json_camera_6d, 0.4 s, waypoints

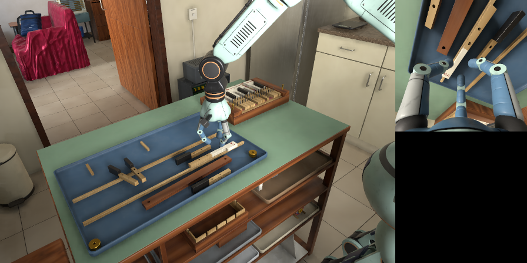R 61 25 915, 6 83 55, -61 -41 68, 34, tips 0 -25 147, 21 12 146, -21 12 147. Base. Camera 1415, -5 -84 -55
{"arm": {"position": [0.061, 0.025, 0.915], "rotation": [-0.793, 0.376, -0.479, -0.606, -0.407, 0.683], "gripper": 0.034, "thumb": [0.000, -0.025, 0.147], "index": [0.021, 0.012, 0.146], "middle": [-0.021, 0.012, 0.147]}, "base": [0.000, 0.000, 0.000]}

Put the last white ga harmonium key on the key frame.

{"arm": {"position": [0.065, 0.059, 0.936], "rotation": [-0.809, 0.354, -0.470, -0.586, -0.416, 0.695], "gripper": 0.034, "thumb": [0.000, -0.025, 0.147], "index": [0.021, 0.012, 0.146], "middle": [-0.021, 0.012, 0.146]}, "base": [0.000, 0.000, 0.000]}
